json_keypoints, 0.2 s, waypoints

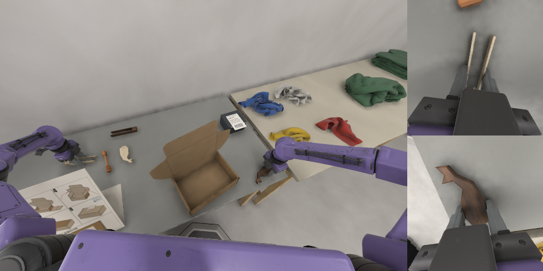R 443 -296 16, 0 0 -100, 91 42 0, 43. L 432 676 15, 0 0 -100, -98 -21 0, 31. Base. Head 4 53. Camera 124 5 700, 60 4 -80, 7 -100 0
{"right": {"points": [442.9, -295.8, 136.0, 414.3, -309.2, 16.0, 471.7, -282.3, 16.0]}, "left": {"points": [432.1, 675.1, 135.4, 407.6, 670.2, 15.3, 457.3, 680.8, 15.5]}, "base": [0.0, 0.0, 0.000], "head": [0.068, 0.924]}

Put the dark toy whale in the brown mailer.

{"right": {"points": [443.3, -295.8, 144.0, 418.8, -307.0, 24.1, 467.3, -284.5, 24.0]}, "left": {"points": [432.1, 675.1, 145.4, 412.4, 671.3, 25.3, 452.6, 679.8, 25.5]}}
